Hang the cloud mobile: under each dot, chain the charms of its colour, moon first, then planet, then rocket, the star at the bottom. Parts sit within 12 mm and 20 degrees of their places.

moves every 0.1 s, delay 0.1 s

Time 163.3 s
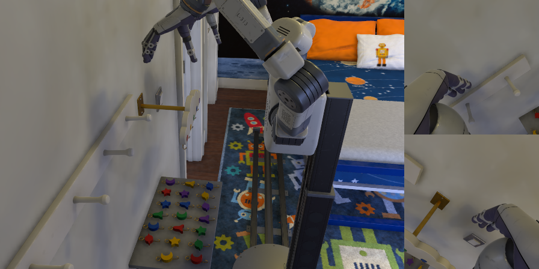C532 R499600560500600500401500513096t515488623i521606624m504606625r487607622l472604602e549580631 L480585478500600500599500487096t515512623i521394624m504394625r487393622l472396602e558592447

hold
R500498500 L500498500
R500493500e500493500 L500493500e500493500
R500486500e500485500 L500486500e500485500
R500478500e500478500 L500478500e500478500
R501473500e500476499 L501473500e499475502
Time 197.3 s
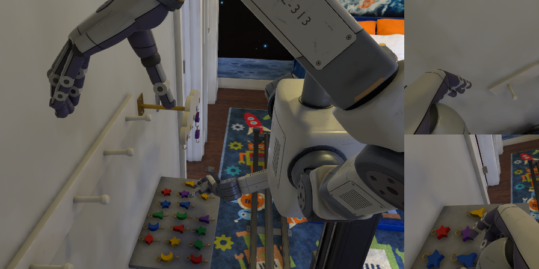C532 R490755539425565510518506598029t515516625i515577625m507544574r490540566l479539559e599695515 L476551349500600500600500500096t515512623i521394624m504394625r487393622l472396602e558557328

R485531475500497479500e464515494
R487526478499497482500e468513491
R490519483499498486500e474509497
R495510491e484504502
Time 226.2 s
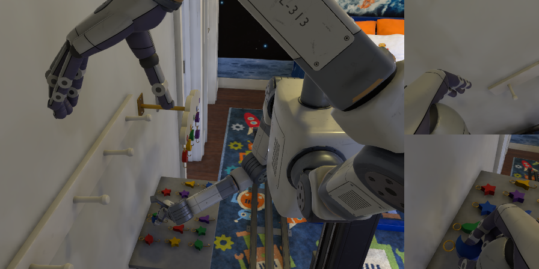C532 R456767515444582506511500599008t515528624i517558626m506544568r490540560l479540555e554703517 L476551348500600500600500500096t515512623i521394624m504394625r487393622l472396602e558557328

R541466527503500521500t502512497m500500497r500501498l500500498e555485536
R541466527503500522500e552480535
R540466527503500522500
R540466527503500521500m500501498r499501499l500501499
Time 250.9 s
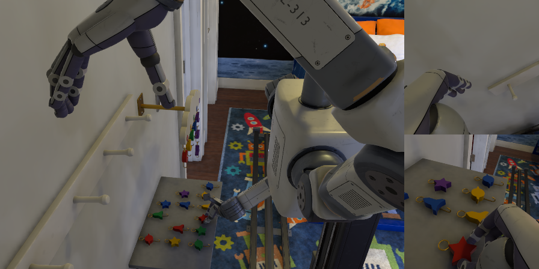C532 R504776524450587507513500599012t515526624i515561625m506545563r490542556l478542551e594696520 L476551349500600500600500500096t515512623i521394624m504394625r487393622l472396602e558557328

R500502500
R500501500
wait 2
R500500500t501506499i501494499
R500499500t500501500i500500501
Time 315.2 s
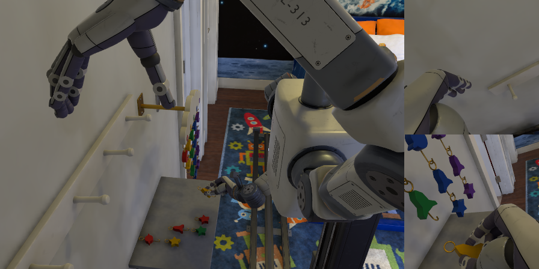C532 R505745532412546510511499599005t515532624i516559625m507544565r491541558l479541552e606683534 L476551349500600500600500500096t515512623i521394624m504394625r487393622l472396602e558557328

R498470487503501521500
R498470487503500522500
R497471487502500522500m500501499r500501499
R497474488502500520500
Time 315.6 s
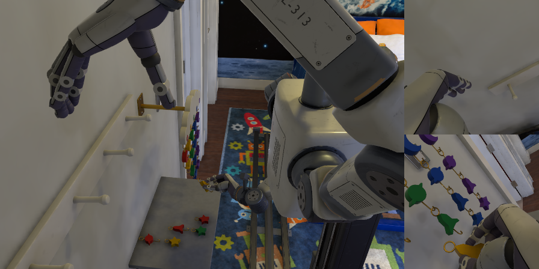C532 R504732527403519513513499599005t515532624i516559625m507545563r490541557l478542551e607685531 L476551349500600500600500500096t515512623i521394624m504394625r487393622l472396602e558557328

R498479490502501515500
R499486494502501510500
hold
R499498499500500502500
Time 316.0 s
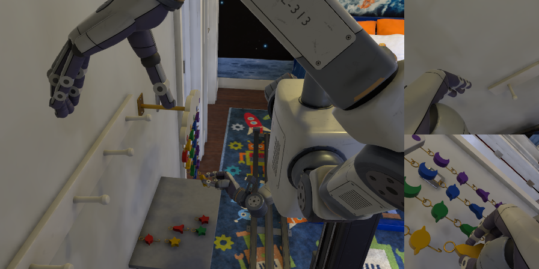C532 R503722523401498513514500599005t515532624i516559625m507546563r490542556l478542551e606687528 L476551349500600500600500500096t515512623i521394624m504394625r487393622l472396602e558557328

R500500500
hold
R499500501
R490499502498500500500
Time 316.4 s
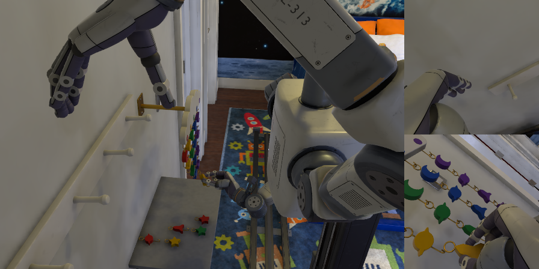C532 R503722523401496514514500599005t515532624i516559625m507546563r490542556l478542551e606687528 L476551349500600500600500500096t515512623i521394624m504394625r487393622l472396602e558557328

R480499504497501499500
R477499505497501499500
R481499504
R487500502
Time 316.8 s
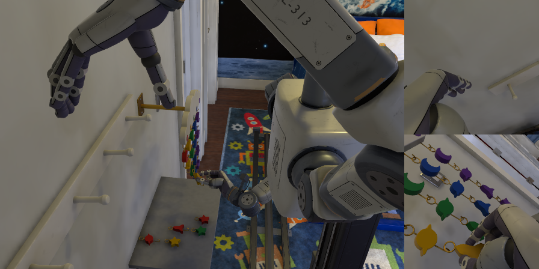C532 R496722524401497514514503599005t515532624i516559625m507546563r490542556l478542551e603689527 L476551349500600500600500500096t515512623i521394624m504394625r487393622l472396602e558557328

R492502501500500501500e492504502
R494506501501500506500
R495509501502500512500
R494511501502500516500
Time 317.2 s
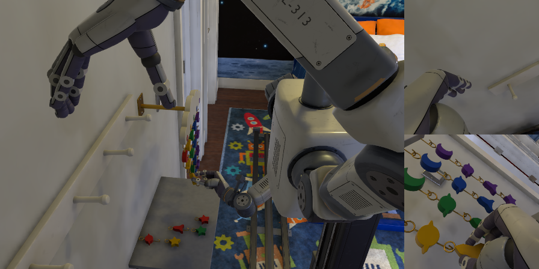C532 R493722524401495514514503599005t515532624i516559625m507546563r490542556l478542551e599691527 L476551349500600500600500500096t515512623i521394624m504394625r487393622l472396602e558557328

R494511501502500517500
R493509500502500517500
R494507500502500516500
R496504500502500511500
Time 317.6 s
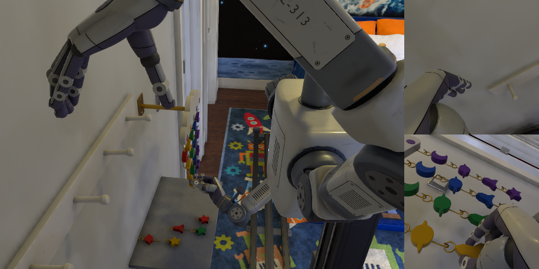C532 R491726525406470514514503599005t515532624i516559625m507546563r490542556l478542551e591696524 L476551349500600500600500500096t515512623i521394624m504394625r487393622l472396602e558557328

R499502501501500505500
hold
hold
hold
Rt501506499i501495499
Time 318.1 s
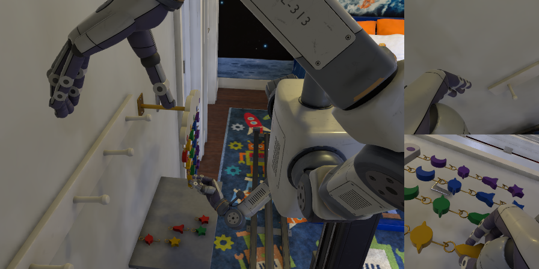C532 R490726525408463514513503599005t515532624i516559625m507546563r490542556l478542551e587698522 L476551349500600500600500500096t515512623i521394624m504394625r487393622l472396602e558557328

R501500500t501500500i500499500
R502500499t500498500i500502500
R505501499t500496500i500504500
R512507497499500498500t500490500i500512500m500500502r500499502l500499501
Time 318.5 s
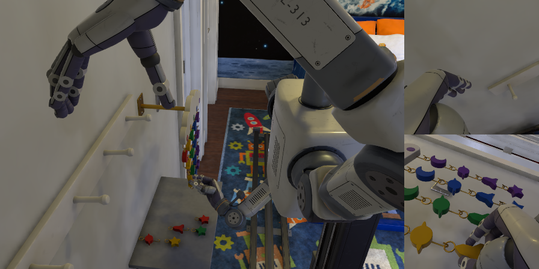C532 R491726525408464514513503599008t515530624i516561626m507546563r490542556l478542551e587698522 L476551349500600500600500500096t515512623i521394624m504394625r487393622l472396602e558557328

R519517494499501495500t500479500i500523500m500498507r500497503l500499504
R518532490497502489500t500483500i500519500m500499505r500499506l500499503
R511543487496502484500t500490500i500511500m500500506r500499504l501499505e501503485
R499542485495502480500m500500506r500500503l500500503
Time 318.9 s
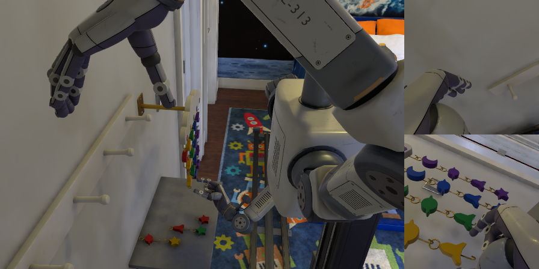C532 R497735522405473516515504599036t515512625i516582626m507544568r490540561l478540554e591698520 L476551349500600500600500500096t515512623i521394624m504394625r487393622l472396602e558557328

R488534484495503479500r500500502l500500503
R479524484494503478500r500500502l500500502
R475516484494503478500r500500502e490506489
R473512484494503479500r500500502e483506498
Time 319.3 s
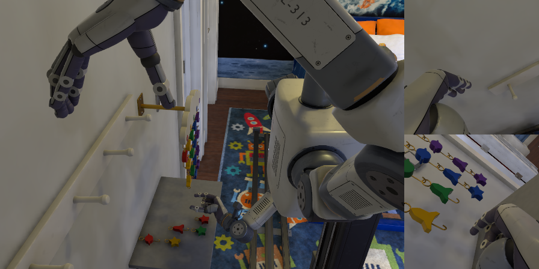C532 R492748517402501520520506598038t515511625i516583626m507544574r490540564l478540558e589700513 L476551349500600500600500500096t515512623i521394624m504394625r487393622l472396602e558557328

R473512484494503479500r500500502l501500501e476507502
R471513484494503478500e475508495
R472513484495502478500l500499501e474507492
R471513483495502478500l500499501e470507490
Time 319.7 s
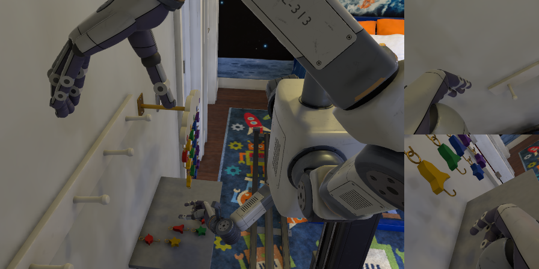C532 R483753511406526523526507596038t515511625i516583626m507544574r490540565l479540559e581702512 L476551349500600500600500500096t515512623i521394624m504394625r487393622l472396602e558557328

R472513483495503479500e468507487
R471513484494503479500
R471513484494503479500
R471513485494503478500
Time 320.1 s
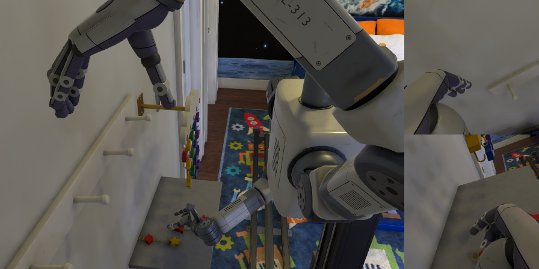C532 R473760505418553524531505595038t515511625i516583626m507544574r490540566l479539560e569705506 L476551349500600500600500500096t515512623i521394624m504394625r487393622l472396602e558557328

R471514484495503478500
R470514484495503478500
R471514484495503479500e449493482
R476511487495502483500e452491492
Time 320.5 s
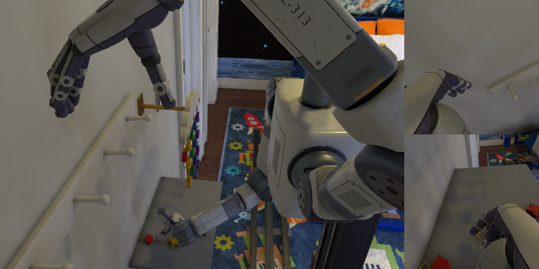C532 R461767498441577522536502593038t515511625i516583626m507544574r490540566l479539560e554706495 L476551349500600500600500500096t515512623i521394624m504394625r487393622l472396602e558557328

R482508491496502487500e461491499
R491504496498501492500e478494500
hold
R501500500
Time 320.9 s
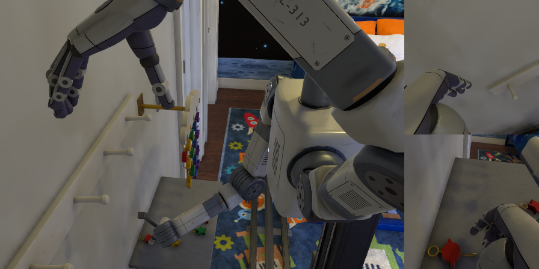C532 R455770494454587520538500592038t515511625i516583626m507544574r490540566l479539560e539703493 L476551349500600500600500500096t515512623i521394624m504394625r487393622l472396602e558557328

hold
hold
R491505504t500504500i500497500
R483510507
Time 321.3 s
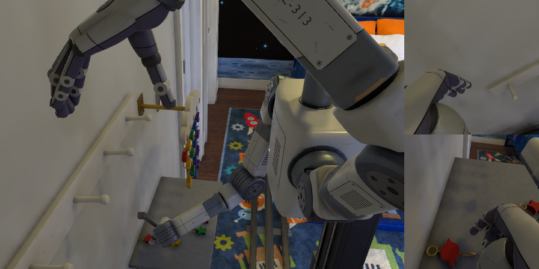C532 R455770494454587519538500592038t515511625i516583626m507544574r490540566l479539560e538702493 L476551349500600500600500500096t515512623i521394624m504394625r487393622l472396602e558557328

R481514507t500504500i500496500e476492500
R487516505499500500500t500504500i500495500e478492502
R493513503i499495500e485494502
R497508502t499504500i499494500e492496500
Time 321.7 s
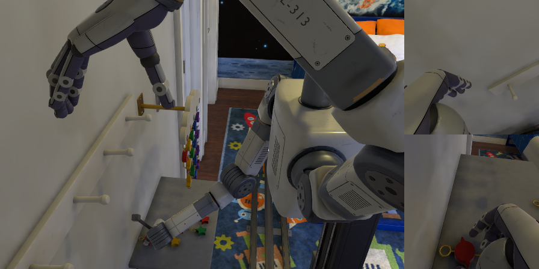C532 R449775497454587519538500592030t515516625i516578626m507544574r490540566l479539560e530700492 L476551349500600500600500500096t515512623i521394624m504394625r487393622l472396602e558557328

Rt500504500i500493500
Rt500504500i500493500
Rt500505500i500492500
Rt500505500i500493500
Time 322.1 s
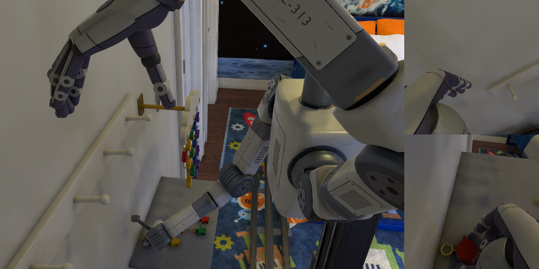C532 R449776497454587519538500592023t515520625i515571626m507544574r490540566l479539560e528699492 L476551349500600500600500500096t515512623i521394624m504394625r487393622l472396602e558557328

Rt500505500i501492500
Rt500503499i501495498
Rt500507498i501491497m500500499r500501499l500500498
R502495499t501512497i502488496m500500497r500500497l501500497
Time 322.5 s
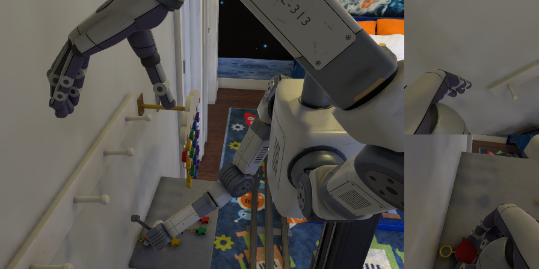C532 R449776497454587519538500592018t515521625i515566626m507544574r490540566l479539560e528699492 L476551349500600500600500500096t515512623i521394624m504394625r487393622l472396602e558557328

R505486498501500501500t501514497
R513473499501500505500m500500497r500500497l501501497
R524461502502500511500i501488497m500500497r500500497
R534453504503500517500m500500497l500500498e555514530
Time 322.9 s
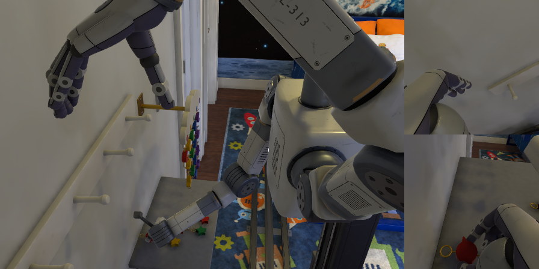C532 R450772496452586519538500592017t515522624i516565625m507544571r490540563l479539557e533701495 L476551349500600500600500500096t515512623i521394624m504394625r487393622l472396602e558557328

R538452505503500520500m500500497r500500497l500500498
R538454506503500522500
R538456506504500522500m500500497r500501497l500501498
R537455505504500523500e546497527
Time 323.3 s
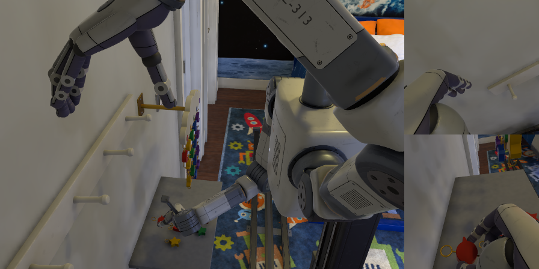C532 R465751499431569522537508593017t515523624i515565626m507544567r490540559l479540554e554705506 L477550349500600500600500500096t515512623i521394624m504394625r487393622l472396602e558557328

R537455505504500523500m500500497r500501498l500501498e542494527
R537456506504499522500e538492526
R537457506504500522500m500501498r499501499e537490524
R537456507504500522500e535489521
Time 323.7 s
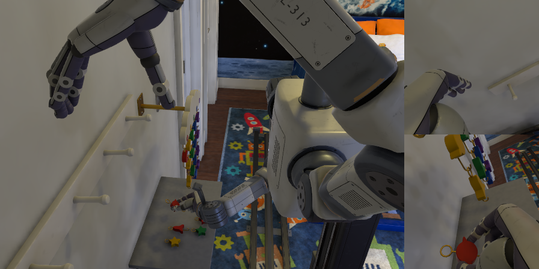C532 R479733501414545524533514593017t515523624i515565626m507544564r490541557l478541552e571703516 L476551349500600500600500500096t515512623i521394624m504394625r487393622l472396602e558557328

R536456506503500523500r499501499l500501499e541487512
R536456506503500523500e540486511
R536456506504500523500e537484512
R532460505504500521500e533485508
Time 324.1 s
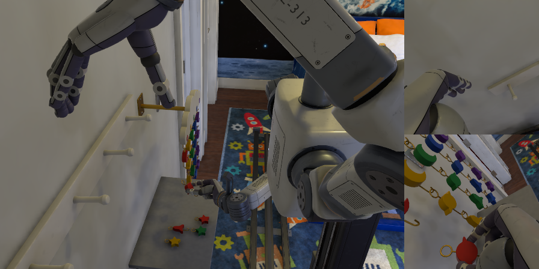C532 R492715504405518525528519594018t515523624i515565626m507545563r490542556l478542551e586698522 L476551349500600500600500500096t515512623i521394624m504394625r487393622l472396602e558557328

R525468504503500517500e528487503
R516479503502500511500e518491502
R508490502501500506500e507496502
hold
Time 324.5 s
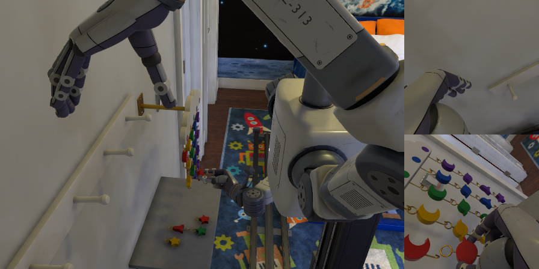C532 R501703505403499525524521595018t515523624i515565626m507545563r490542556l478542551e596693525 L477551349500600500600500500096t515512623i521394624m504394625r487393622l472396602e558557328

hold
hold
R490500502501499500500
R481499504502498500500
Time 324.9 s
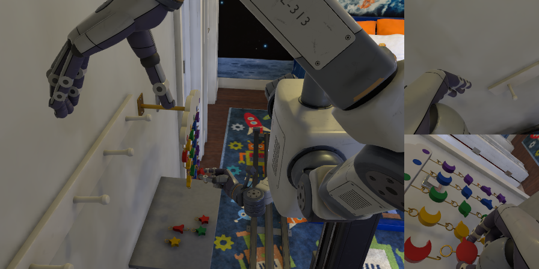C532 R501703505403498525524522595018t515523624i515565626m507545563r490542556l478542551e597693525 L476551349500600500600500500096t515512623i521394624m504394625r487393622l472396602e558557328

R478499505
R482500504500499500500
R487501502
R491502501500499501500
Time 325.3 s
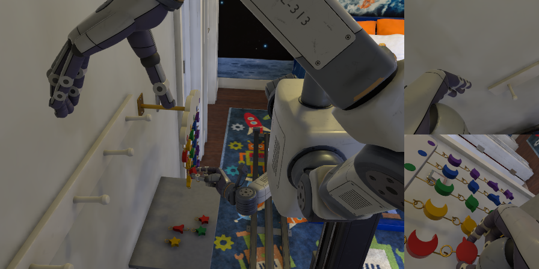C532 R493703507403497523522520595018t515523624i515565626m507545563r490542556l478542551e592695526 L476551349500600500600500500096t515512623i521394624m504394625r487393622l472396602e558557328

R494506501501499506500
R494509501502500512500
R494511501502500516500
R493510501502500517500
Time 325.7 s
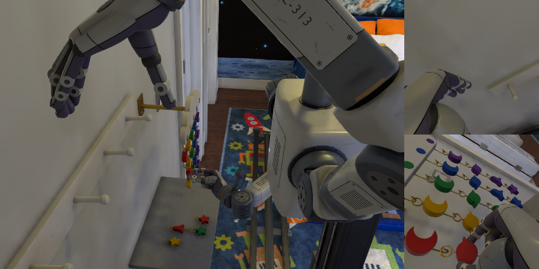C532 R491705507403487523520521596018t515523624i515565626m507545563r490542556l478542551e590696525 L477551349500600500600500500096t515512623i521394624m504394625r487393622l472396602e558557328

R493509501502500517500
R494507501502500516500
R496504500502500511500
hold
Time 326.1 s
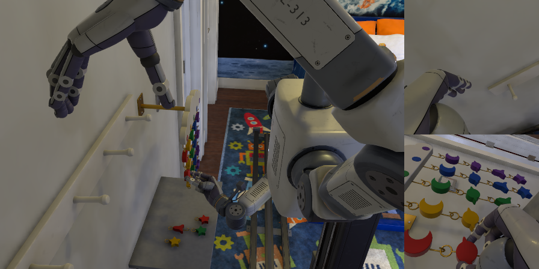C532 R488707507409465522515522596018t515523624i515565626m507545563r490542556l478542551e585698523 L476551349500600500600500500096t515512623i521394624m504394625r487393622l472396602e558557328

hold
hold
R501500500t501506499i501494499
R502500500t500499500i500499500e498499503
R502500500t500498500i500502500
